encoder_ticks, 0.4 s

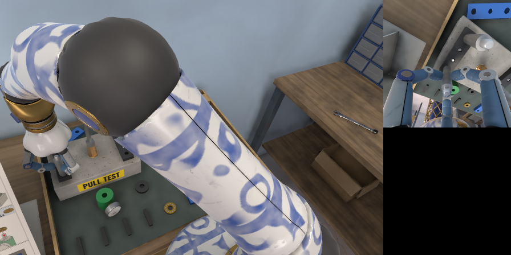R joints -52 40 -27 92 21 53 108, 482 279 896, 0 0 -100, 1 -100 0, 17, tips 0 -17 132, 15 8 132, -15 8 132. Torso joints 516. Base. Camera 42 229 1453, 56 -40 -73, -47 -88 11
1454,2503,1745,3093,2285,2656,3274,17,0,-17,132,15,8,132,-15,8,132,516,0,0,2048

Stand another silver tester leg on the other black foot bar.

1451,2485,1738,3086,2276,2679,3280,29,0,-22,132,20,11,132,-20,11,132,516,0,0,2048
